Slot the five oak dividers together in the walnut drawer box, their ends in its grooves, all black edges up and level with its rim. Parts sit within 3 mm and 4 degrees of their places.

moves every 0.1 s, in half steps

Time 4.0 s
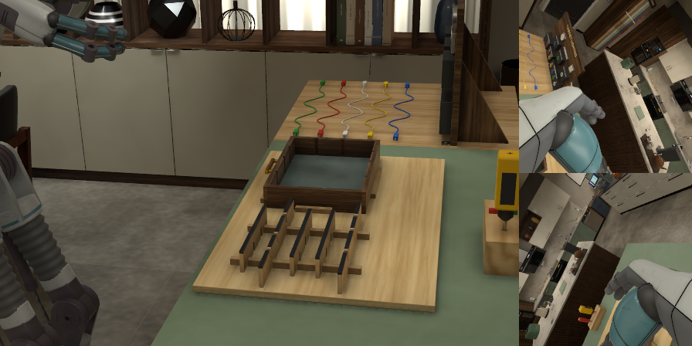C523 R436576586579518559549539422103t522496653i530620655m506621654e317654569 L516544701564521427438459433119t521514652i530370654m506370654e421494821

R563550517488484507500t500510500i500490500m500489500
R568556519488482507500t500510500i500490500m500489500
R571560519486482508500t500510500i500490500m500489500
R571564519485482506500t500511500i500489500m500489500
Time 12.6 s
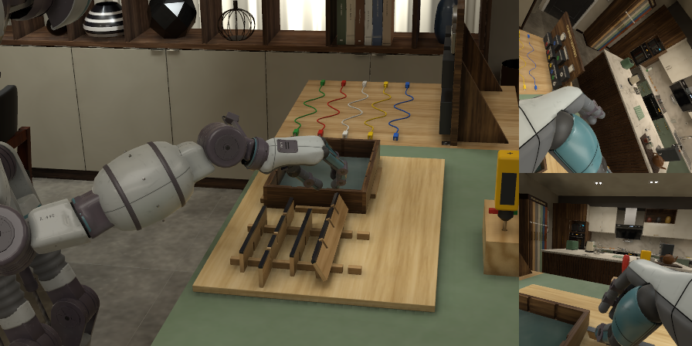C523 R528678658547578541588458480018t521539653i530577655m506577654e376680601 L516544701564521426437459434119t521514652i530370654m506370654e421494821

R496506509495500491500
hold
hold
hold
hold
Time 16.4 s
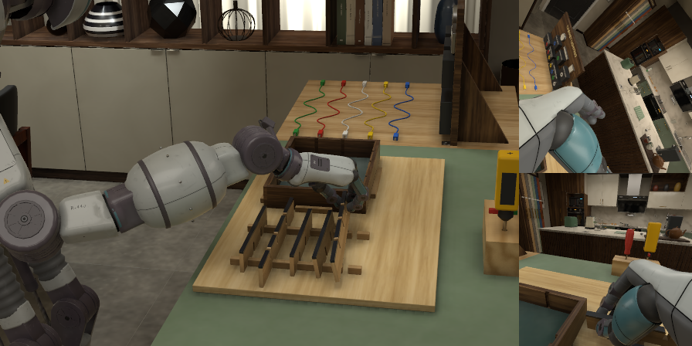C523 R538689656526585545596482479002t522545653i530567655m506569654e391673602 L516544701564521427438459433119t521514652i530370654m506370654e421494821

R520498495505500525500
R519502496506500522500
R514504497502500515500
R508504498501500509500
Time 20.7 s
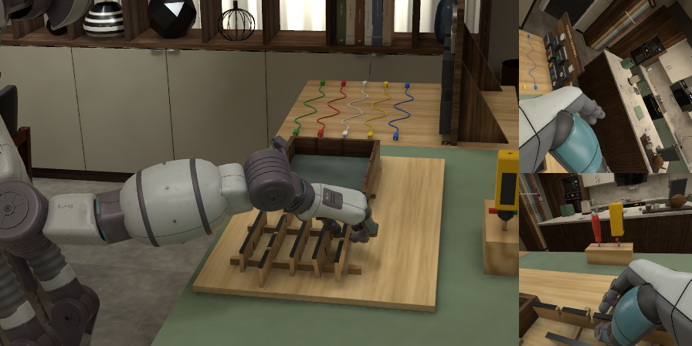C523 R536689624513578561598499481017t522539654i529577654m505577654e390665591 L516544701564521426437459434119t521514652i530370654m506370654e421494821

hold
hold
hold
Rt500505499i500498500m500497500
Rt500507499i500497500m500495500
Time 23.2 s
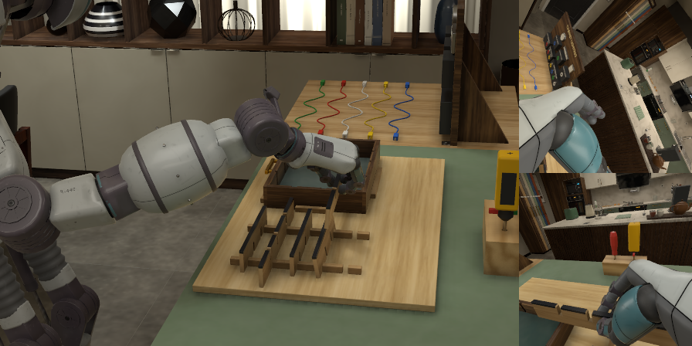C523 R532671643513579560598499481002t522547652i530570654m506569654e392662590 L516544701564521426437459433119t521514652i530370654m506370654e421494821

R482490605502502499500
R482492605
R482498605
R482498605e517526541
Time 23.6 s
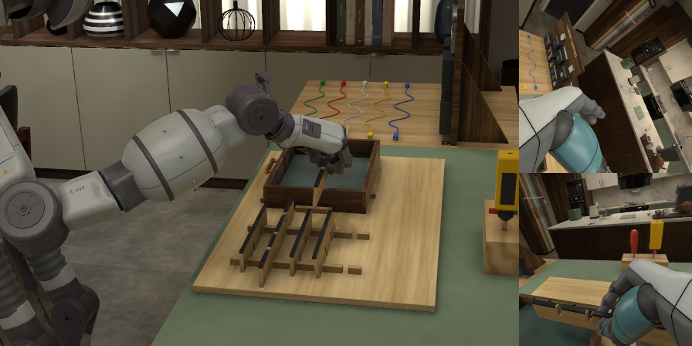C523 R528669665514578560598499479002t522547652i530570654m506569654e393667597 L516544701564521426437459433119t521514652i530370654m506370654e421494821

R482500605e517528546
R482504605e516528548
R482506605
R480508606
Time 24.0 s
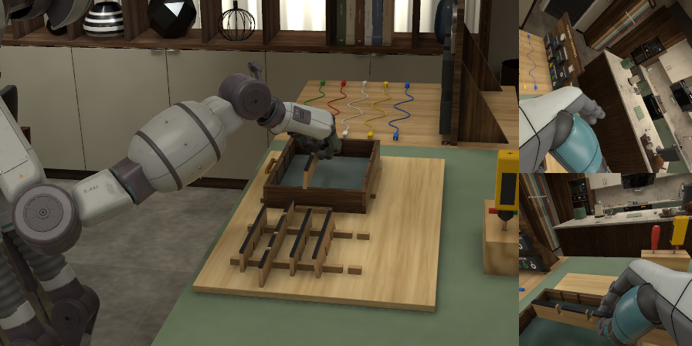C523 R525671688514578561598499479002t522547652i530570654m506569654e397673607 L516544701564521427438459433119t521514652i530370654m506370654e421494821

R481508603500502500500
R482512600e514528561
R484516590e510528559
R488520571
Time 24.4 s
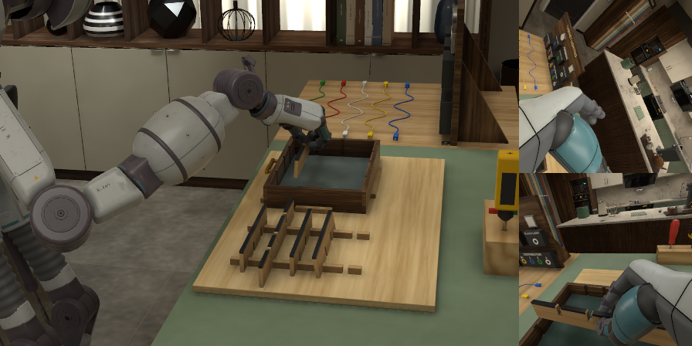C523 R521674708514578560598499479002t522547652i530570654m506569654e400679619 L516544701564521427438459433119t521514652i530370654m506370654e421494821

R491518544
R495516519
R499510505
hold
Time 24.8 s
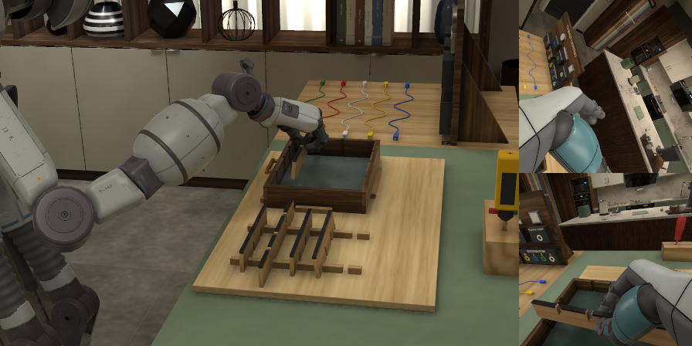C523 R520676713514578560598499479002t522547652i530570654m506569654e400681623 L516544701564521426437459433119t521514652i530370654m506370654e421494821

hold
hold
R498504501501500497500
R497506499500500493500
R497510499501500490500
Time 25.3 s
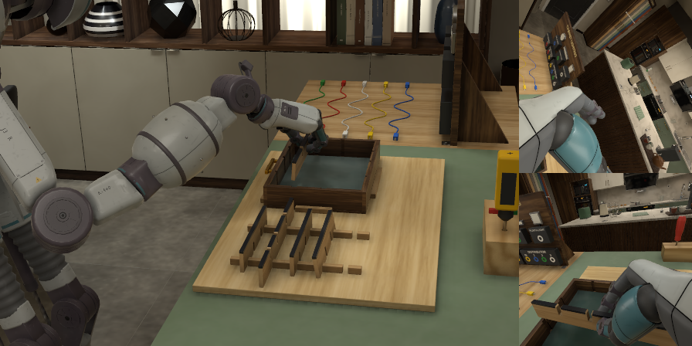C523 R520677713516578561598497479002t522547652i530570654m506569654e398682622 L516544701564521426437459434119t521514652i530370654m506370654e421494821

R497510499500498488500
R497512499501498490500
R497510499501500495500
R499510498
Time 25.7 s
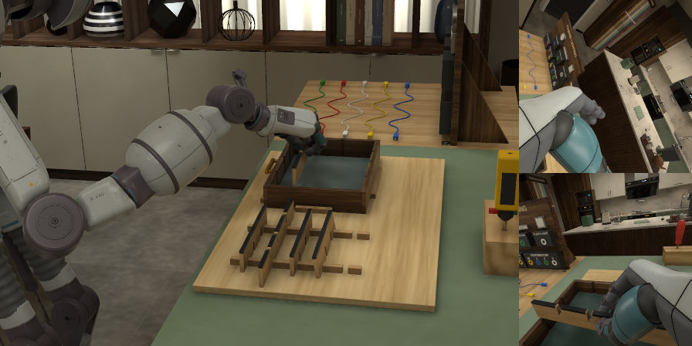C523 R520680713521576561597490479002t522547652i530570654m506569654e395684622 L516544701564521426437459434119t521514652i530370654m506370654e421494821

R502510499
R501508497t500515495i500489496m501492497
R499506498
R499504498
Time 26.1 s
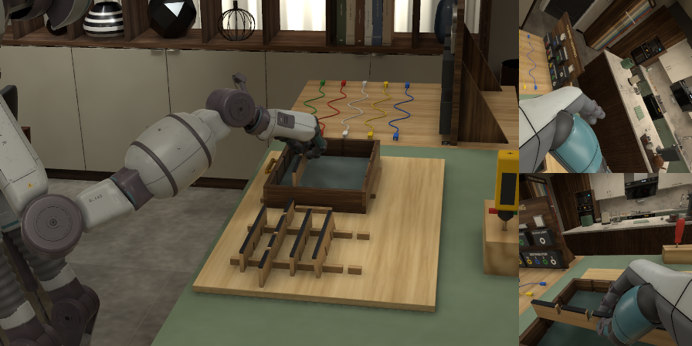C523 R520681712521576561597490479002t522547653i530570654m506569655e394684622 L516544701564521426437459434119t521514652i530370654m506370654e421494821

R499506498497500499500
R500504500496500500500
R501504502494500501500
hold
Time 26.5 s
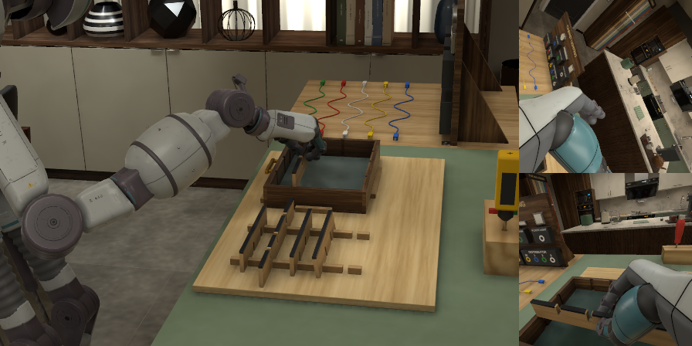C523 R520682712521578559597490479002t522546653i530570654m507569655e394684622 L516544701564521426437459433119t521514652i530370654m506370654e421494821

hold
hold
hold
R500506500498500501500
R501516502
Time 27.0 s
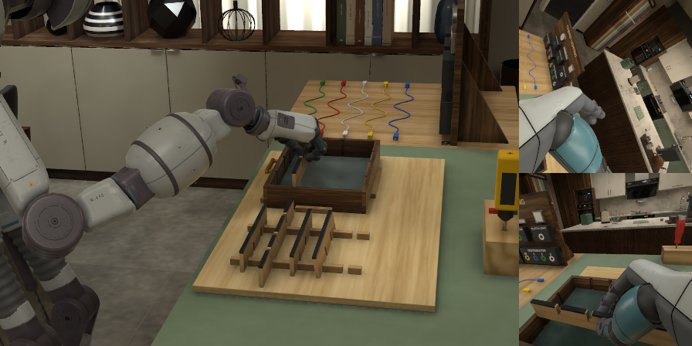C523 R520683712520579558597490480002t522546653i530570654m507569655e395684622 L516544701564521426437459433119t521514652i530370654m506370654e421494821

R501524502499500503500e493506508
R500530500e489510509
R500532500
R499532498
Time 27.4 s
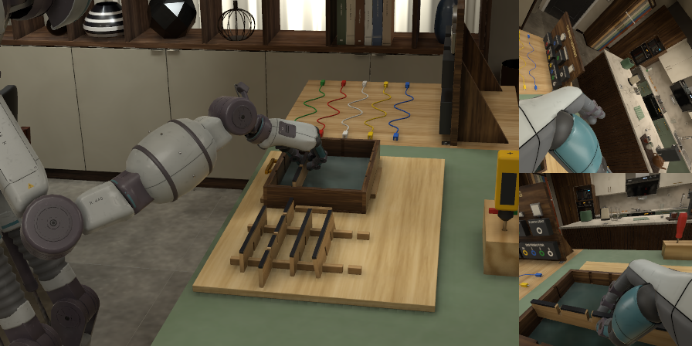C523 R520689712519579558598491480002t522546653i530570654m507569655e393685623 L516544701564521426437459433119t521514652i530370654m506370654e421494821

R500520500
R500512500
R500508500
hold
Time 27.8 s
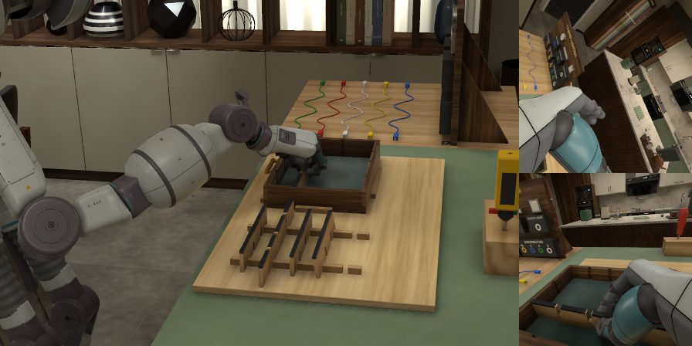C523 R520692712519579558597491480002t522546653i530570654m507569655e392686623 L516544701564521426437459434119t521514652i530370654m506370654e421494821

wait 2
Rt500508498i499495498m500496498
Rt499500500i500499500m500499500
Rt500499500i500501500m500501500
hold
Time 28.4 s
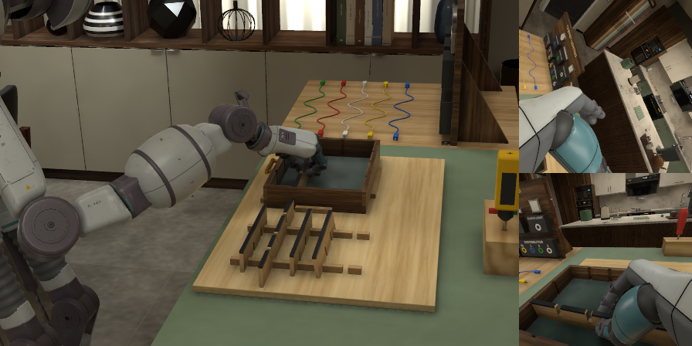C523 R520692712519579558597491480005t522545653i530571654m507569655e392686623 L516544701564521426437459433119t521514652i530370654m506370654e421494821

Rt500500499i500501500m500501500
Rt500499500i500501500m500501500
Rt500495500i500505500m500506500
Rt499494500i500505500m500507500
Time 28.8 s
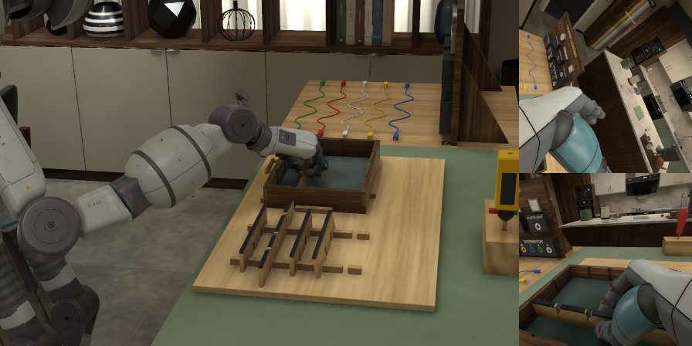C523 R520693712519579558597491480012t522541653i530574654m506573655e392686623 L516544701564521426437459434119t521514652i530370654m506370654e421494821

Rt499496500
hold
R500496500
R500488500
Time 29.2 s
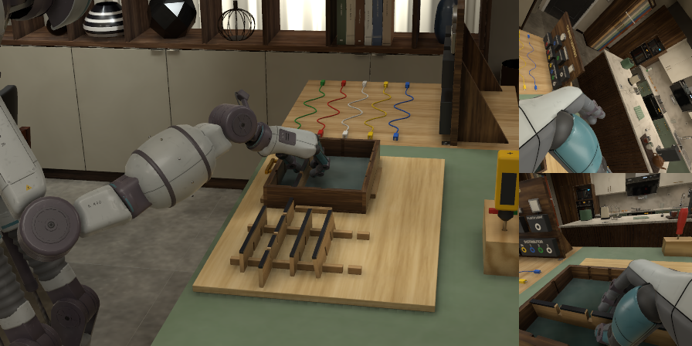C523 R520692712519579558597491480018t521539653i530577654m506577655e392686623 L516544701564521426437459434119t521514652i530370654m506370654e421494821

R500470500m499500499
R500448500
R498436497498504501500e522488501
R497438490495512503500
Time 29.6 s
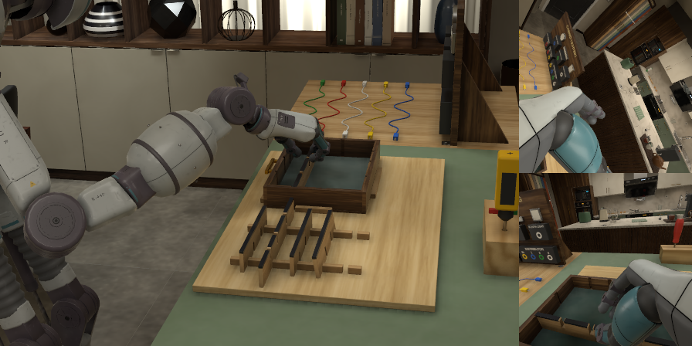C523 R520681712520580557597491477018t521539653i530577654m506577654e395684623 L516544701564521426437459434119t521514652i530370654m506370654e421494821

R495454487493518504500
R497472486490522503500e519488501
R494490485490524503500e537446449
R493494483491524505500e561396401
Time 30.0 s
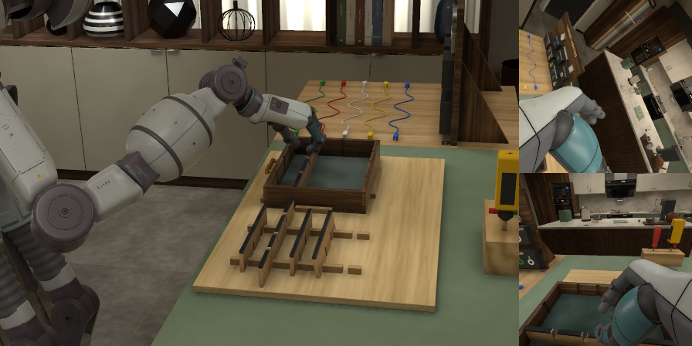C523 R519676708528584548592491462018t521539653i530577654m505577654e400679620 L516543701564521426437459434119t521514652i530370654m506370654e421494821

R496496477491524505500e570372397
R495500475490524506500e567382427
R492500474489528509500e559402459
R492496474489532509500e552424486
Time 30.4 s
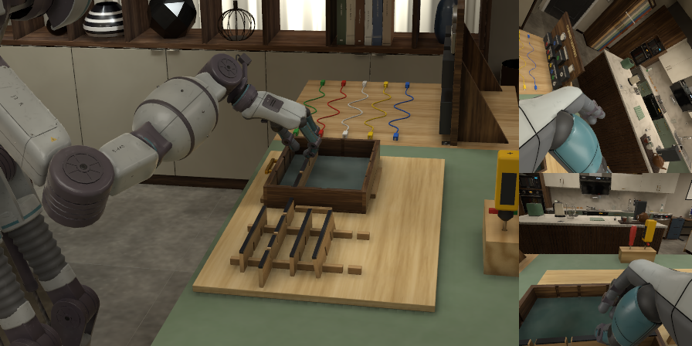C523 R518676702533587536583492444018t521539653i530577654m505577654e414655604 L516544701564521427438459433119t521514652i530370654m506370654e421494821

R492496474488534511500e548446507
R492496474489536513500e550448515
R495498475489536513500e553438516
R496496472489536513500e555428515
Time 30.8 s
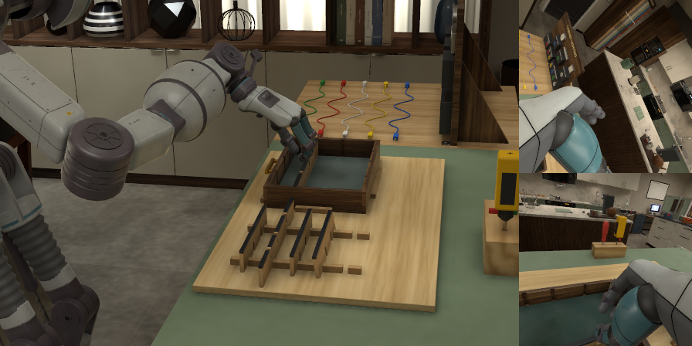C523 R516675696534592521566493425018t521539653i530577654m505577654e423643605 L516543701564521427437459433119t521514652i530370654m506370654e421494821

R494498473490536515500e552428519
R494498473490536515500e550430522
R497496474490534515500e546430524
R495498475493534516500e542434525
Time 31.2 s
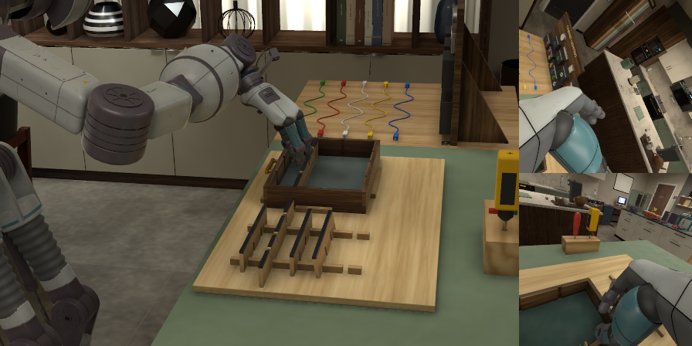C523 R515675689529596507545493411018t521539653i530577654m505577654e433628608 L516544701564521427438459433119t521514652i530370654m506370654e421494821

R496498472496536516500e537438525
R496498472496536516500e534438527
R496498472497536518500e531440526
R496498472497536518500e527444526
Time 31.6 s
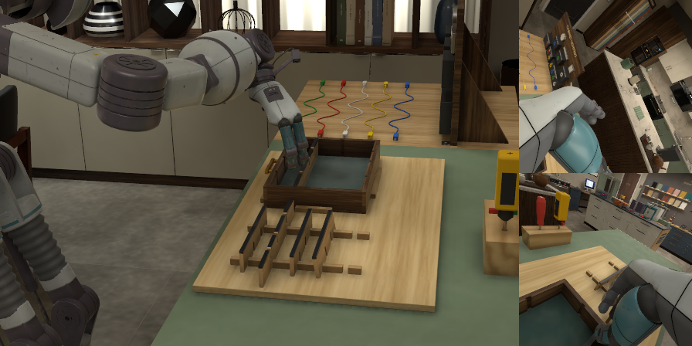C523 R513674682519598498520494402018t521539653i530577654m505577654e440615613 L516544701564521427438459433119t521514652i530370654m506370654e421494821

R496500472498536517500e523450524
R497498471500536516500e521446520
R497500471501536518500e518448520
R496498470501536518500e515450519
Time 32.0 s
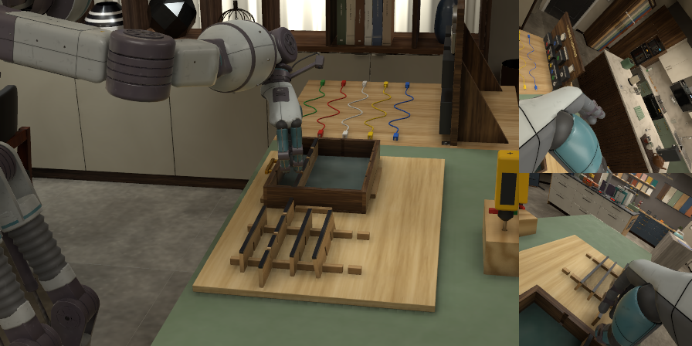C523 R512674676507600494493495400018t521539653i530577654m505577654e444604617 L516544701564521427437459433119t521514652i530370654m506370654e421494821

R496498470502536515500e511456515
R496500470503536514500e509466511
R497500467504534516500e507466508
R496502465506534515500e504462507
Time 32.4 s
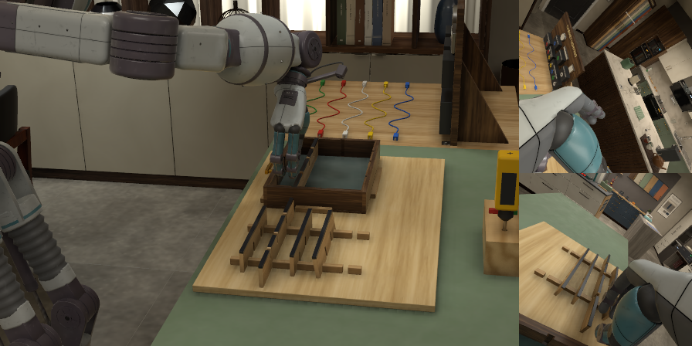C523 R511675669495600497468495405018t521539653i530577654m505577654e446596619 L516544701564521427437459433119t521514652i530370654m506370654e421494821

R497500467507536512500e504458507
R495498468507536512500e504460507
R493502467508536514500e503466505
R496500465509536511500e501468502
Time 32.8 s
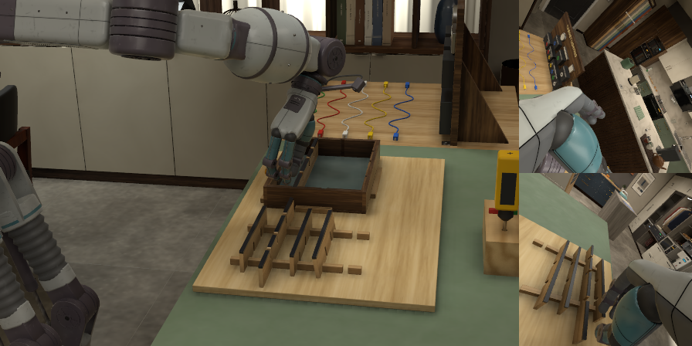C523 R509675662486599505444496417018t521539653i530577654m505577654e447587620 L516544701564521426437459433119t521514652i530370654m506370654e421494821

R496500465509536511500e497480495
R495502464510534510500e497486490
R495502464510534510500e493496483
R495500464512536509500e489510476
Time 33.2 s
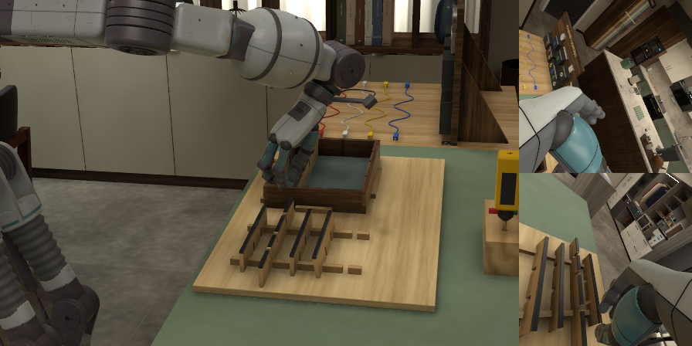C523 R508675655482597517424497435018t521539653i530577654m505577654e446584618 L516544701564521426437459434119t521514652i530370654m506370654e421494821

R492504466512536509500
R493504463511536507500e484512468
R491506464513536506500e484500468
R494502465515536505500e481500463
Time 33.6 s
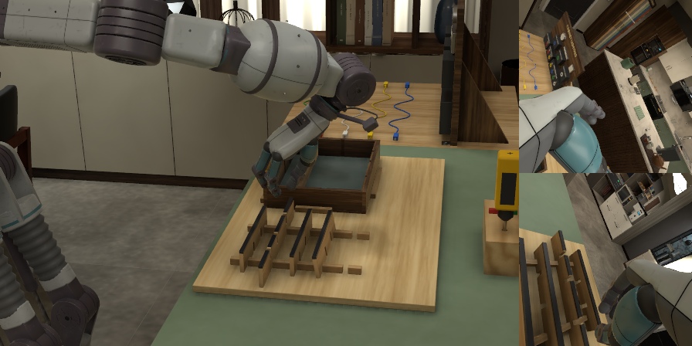C523 R506675648484594531410498457018t521539653i530577654m505577654e443587612 L516544701564521426437459434119t521514652i530370654m506370654e421494821

R494500465514534504500
R489504465514534504500
R489502465515536503500
R491504464515536503500
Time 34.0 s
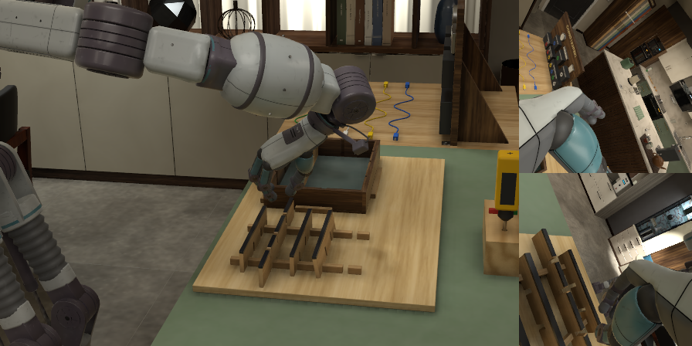C523 R505676641491590544402499482018t521539653i530577654m505577654e437589601 L516544701564521426437459434119t521514652i530370654m506370654e421495822

R489508465514536501500
R490506467515536498500
R490504467515536498500
R488506468515534498500
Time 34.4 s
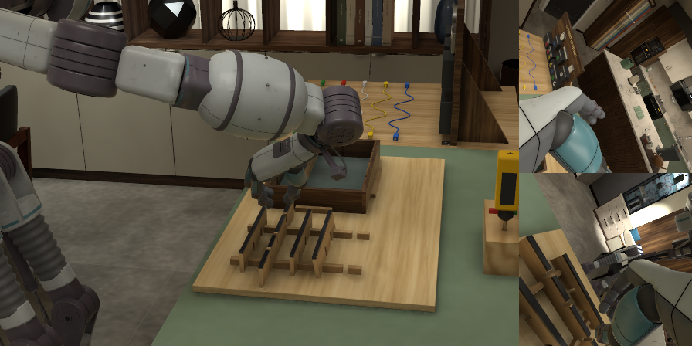C523 R503677635505585553400500509018t521539653i530577654m505577654e428593589 L516544701564521426437459434119t521514652i530370654m506370654e421495822

R490518474511528498500
R494524481509520499500
R497526490506512499500
R500524496
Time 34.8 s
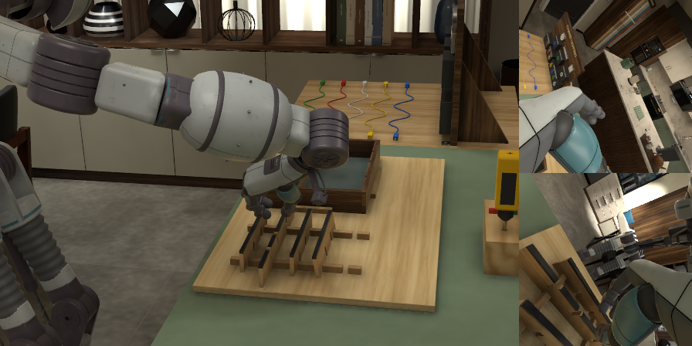C523 R502682631513581557402500522018t521539653i530577654m505577654e421598583 L516544701564521426437459434119t521514652i530370654m506370654e421495821

R501514502
hold
hold
hold
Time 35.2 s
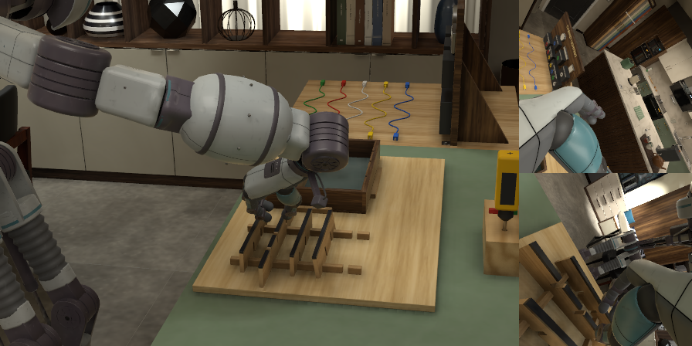C523 R502683631513581557402500522018t521539653i530577654m505577654e421599583 L516544701564521426437459434119t521514652i530370654m506370654e421494821

R501512497
R503524498e509508511
R503540498500498500500e511516515
R503546498e511524515
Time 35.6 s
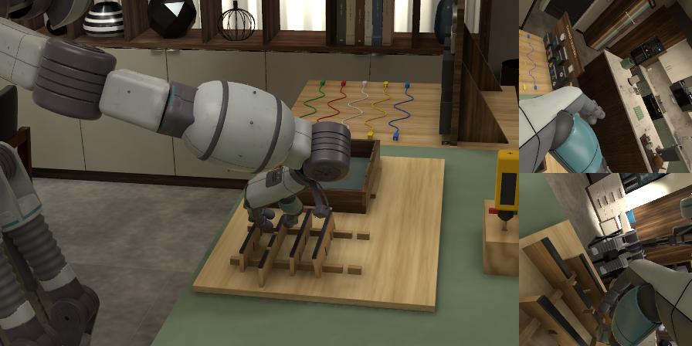C523 R503689631513581557402500521018t521539653i530577654m505577654e422600585 L516544701564521426437459433119t521514652i530370654m506370654e421494821

R500546500e509526511
R502528499
R500514500
hold
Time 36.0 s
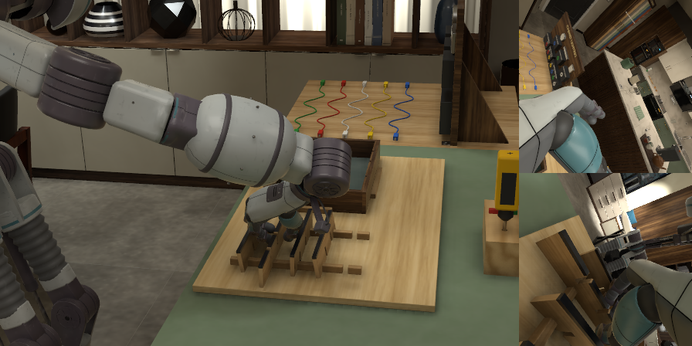C523 R503694631512581557402500521018t521539653i530577654m505577654e424604587 L516544701564521426437459433119t521514652i530370654m506370654e421494821

hold
hold
Rt500501500i500499500m500499500
Rt500504500i500496500m500496500
hold
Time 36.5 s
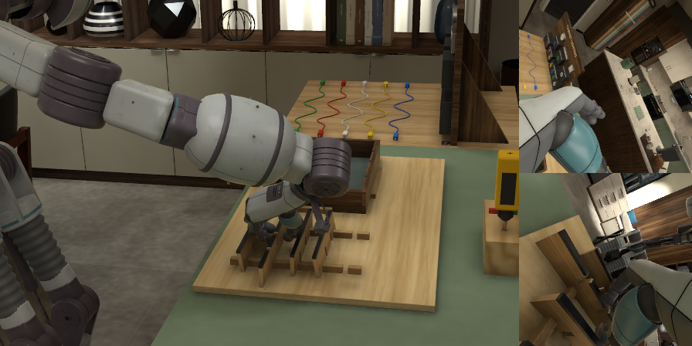C523 R503694631513581557402500521015t521540653i530576655m505576654e424604587 L516544701564521426437459433119t521514652i530370654m506370654e421494821

Rt500504500i500495500m500496500
Rt500504500i500495500m500496500
Ri500495500m500496500
Rt500504500i500495500m500496500
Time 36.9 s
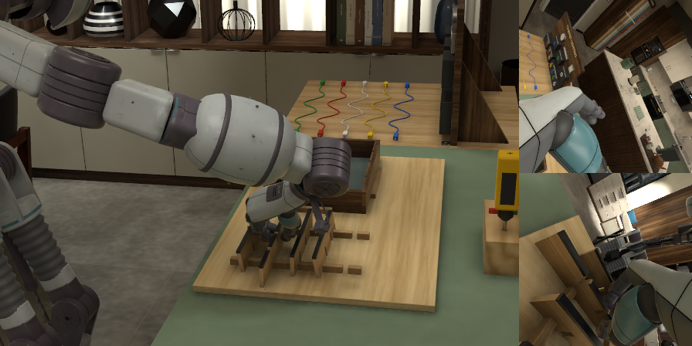C523 R503694631513581557402500521006t521544653i530570655m505571654e423604587 L516544701564521426437459434119t521514652i530370654m506370654e421494821

Rt500499500i499500500m500496500
Rt501506498i499495498m500499499
Rt502513495i499491496m501497498
Rt502520493i500487495m501496497
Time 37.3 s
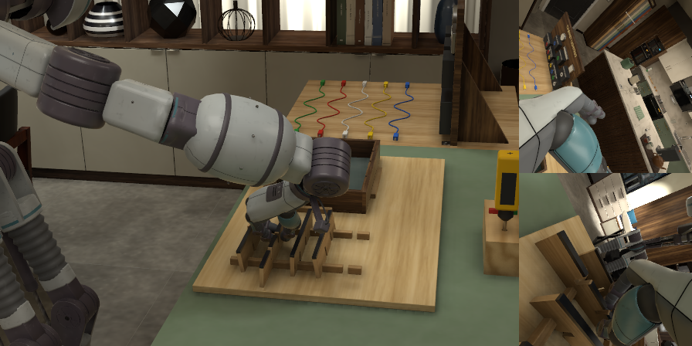C523 R503694631513581557402500521004t521545653i530569655m506570654e423604586 L516544701564521426437459433119t521514652i530370654m506370654e421494821

Rt502518494
R500498500m500495498
R500490500
R502478499
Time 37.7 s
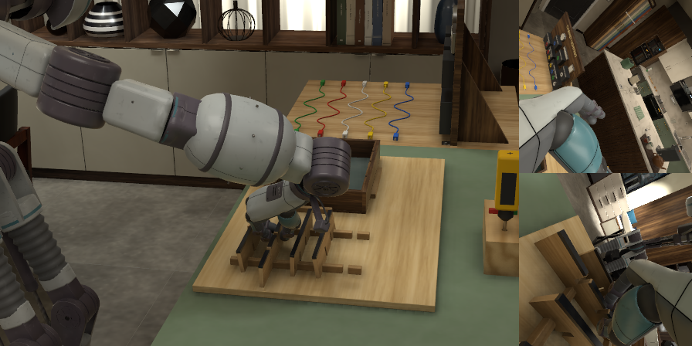C523 R503694631513581557402500521002t522546653i531569655m506570654e423604586 L516544701564521426437459434119t521514652i530370654m506370654e421494821

R502454499
R501436502500502500500
R501432506500508500500
R502442515501516502500
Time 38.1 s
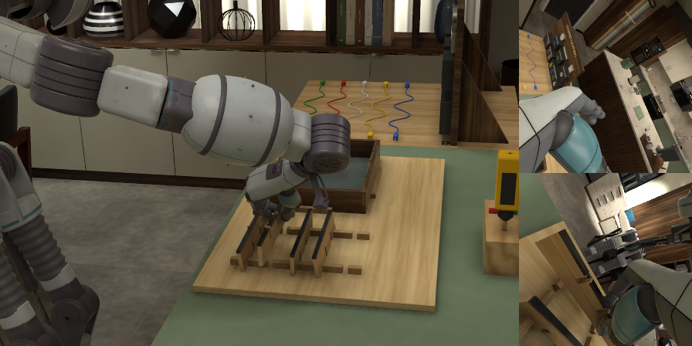C523 R503682631514582556403501524002t522546653i531569655m506570654e421598583 L516544701564521426437459434119t521514652i530370654m506370654e421494821

R504460523503526501500e480476477
R510478529502532499500
R510490533500536500500
R510494533501538502500
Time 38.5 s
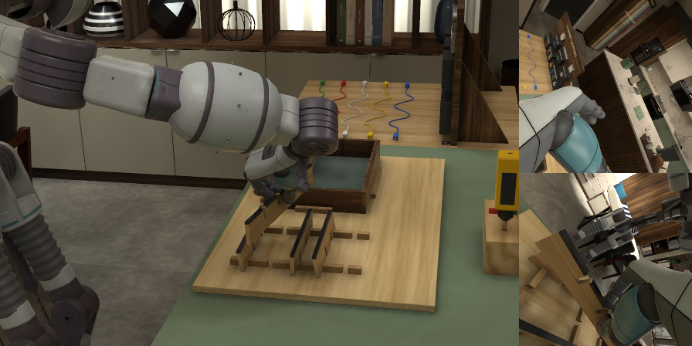C523 R505676637526582552410500544002t522546653i531569655m506570654e416594578 L516544701564521426437459434119t521514652i530370654m506370654e421494821

R510492533502540499500
R511492535502540499500
R509492536502538499500
R509494536502538499500
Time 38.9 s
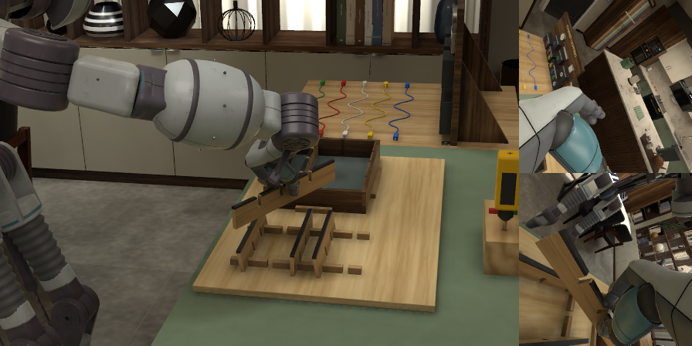C523 R508675644540581542427500568002t522546653i531569655m506570654e410593573 L516544701564521426437459434119t521514652i530370654m506370654e421494821

R509494536502538499500
R511496535502538499500
R512496537502538499500e487478489
R510496538500538500500
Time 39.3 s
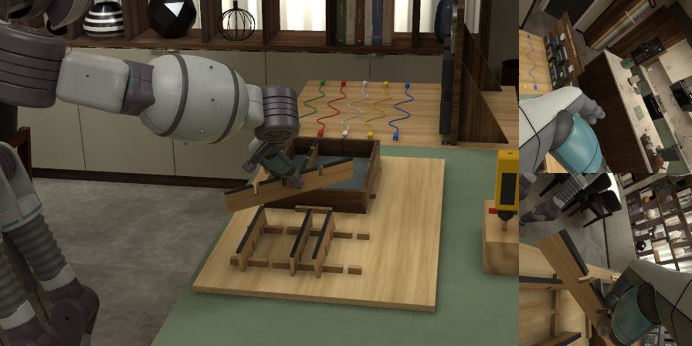C523 R511674652550581530449500586002t522546653i531569655m506570654e407589571 L516544701564521426437459434119t521514652i530370654m506370654e421494821

R510494538500540500500
R512494537502540499500
R512498537502538499500
R512498537499538498500
